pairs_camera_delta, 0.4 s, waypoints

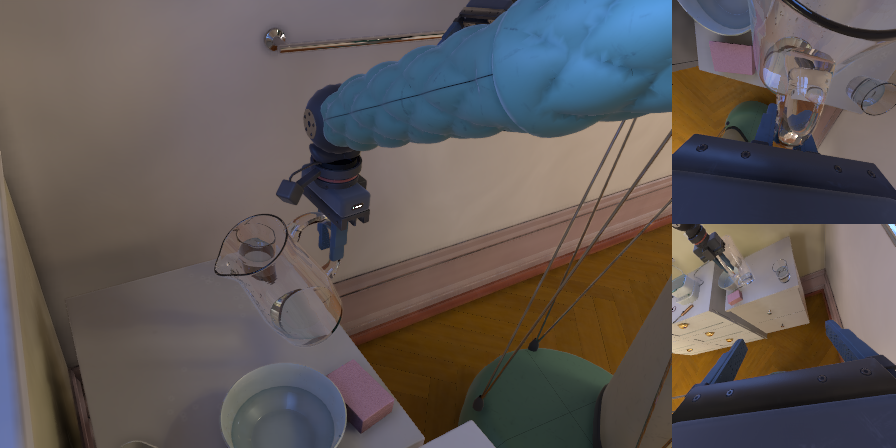R 262 -364 1092, -62 79 -5, -54 -37 76, 110. L -7 34 789, -5 81 59, -54 -52 67, 21. Camera 684, 8 -82 -57

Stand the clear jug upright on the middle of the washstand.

R: position x=+0 y=+0 z=+0 rotation rx=+0.0 ry=-0.1 rz=+0.1 | L: position x=-83 y=+41 z=+15 rotation rx=-11.7 ry=-14.1 rz=+11.5 grip=-21
